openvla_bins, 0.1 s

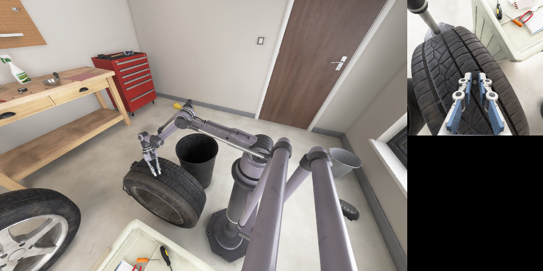R -292 228 844, 24 94 24, -82 33 -47, 14. Camera 1396, 0 -76 -64

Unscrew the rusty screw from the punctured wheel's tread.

128 128 128 124 137 136 34
